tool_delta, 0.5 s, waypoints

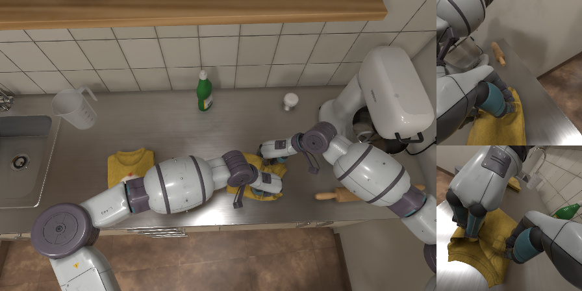R 198 897 329, 0 100 -1, -98 0 20, 0, tips 20 44 154, 29 63 155, 6 63 154. L 168 895 208, 0 100 -1, -100 0 -5, 0, tips 20 -45 154, 29 -66 155, 5 -65 155. Camera 941, 0 91 41, 100 0 0

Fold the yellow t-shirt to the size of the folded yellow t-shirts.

R499491500512500500515t501491499i501517501m500517501 L503492500512500500517t501511499i501484499m500483500
